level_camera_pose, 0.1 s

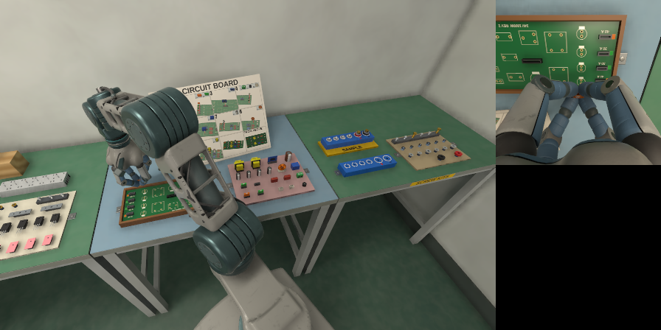R -355 587 510, 1 100 -1, -86 1 51, 6, tips 0 -13 155, 12 0 156, 0 12 156, -12 0 156. Base. Head -37 45. Camera 1436, 0 71 70, 100 0 0
R411647377501600499414501551006t500500500i500500500m500500500r500500500 B500500500 E500500

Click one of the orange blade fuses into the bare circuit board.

R402650376500600500414500551000t500516491i472500480m500472480r528500480 E501500
